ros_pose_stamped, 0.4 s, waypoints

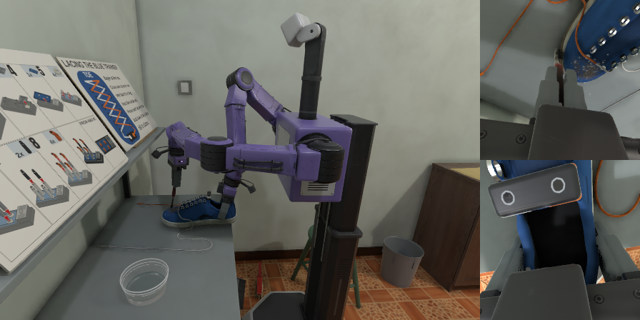R 348 -43 42, 28 1 -96, 2 -100 -1, 73. L 537 -86 144, 8 4 -100, -48 88 0, 9. Base. Camera 321 885 567, -4 -95 -31, -100 4 2
right_pose: {position: {x: 0.3480, y: -0.0430, z: 0.0420}, orientation: {x: -0.990, y: -0.007, z: -0.143, w: 0.005}}
right_gripper: {position: 0.0728}
left_pose: {position: {x: 0.5371, y: -0.0861, z: 0.1436}, orientation: {x: -0.245, y: 0.968, z: 0.011, w: 0.042}}
left_gripper: {position: 0.0090}
base: {forward: 0.0000, left: 0.0000, turn_left: 0.000}

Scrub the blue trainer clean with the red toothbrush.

right_pose: {position: {x: 0.3498, y: -0.0452, z: 0.0367}, orientation: {x: -0.990, y: 0.005, z: -0.138, w: -0.001}}
right_gripper: {position: 0.0628}
left_pose: {position: {x: 0.5615, y: -0.0581, z: 0.1435}, orientation: {x: -0.509, y: 0.857, z: -0.034, w: 0.074}}
left_gripper: {position: 0.0001}
base: {forward: 0.0001, left: 0.0000, turn_left: -0.001}
